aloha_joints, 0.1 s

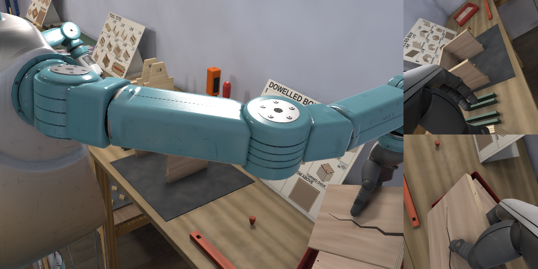R joints 82 62 -75 51 81 -98 -32, 406 -577 266, -65 -20 -73, 68 27 -68, 0, tips 33 40 121, 19 55 126, 5 43 120. L joints 38 56 -23 70 94 -88 -78, 449 423 184, 0 0 -100, -27 96 0, 37, tips 14 -21 125, 21 -72 125, 4 -72 125. Torso joints 458. Base. Camera -215 -763 739, 63 61 -48, 71 -71 1
[0.667, 0.972, -0.408, 1.216, 1.648, -1.540, -1.356, 0.38, 0.014, -0.021, 0.125, 0.021, -0.072, 0.125, 0.004, -0.072, 0.125, 1.436, 1.078, -1.307, 0.885, 1.416, -1.710, -0.552, 0.00, 0.033, 0.040, 0.121, 0.019, 0.055, 0.126, 0.005, 0.043, 0.120, 0.458, 0.000, 0.000, 0.000]

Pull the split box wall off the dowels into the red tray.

[0.665, 0.974, -0.406, 1.209, 1.651, -1.542, -1.364, 0.38, 0.015, -0.021, 0.124, 0.020, -0.071, 0.125, 0.004, -0.073, 0.125, 1.437, 1.088, -1.306, 0.912, 1.417, -1.714, -0.536, 0.00, 0.019, 0.071, 0.104, 0.019, 0.023, 0.107, 0.005, 0.043, 0.120, 0.458, 0.014, -0.033, 0.070]
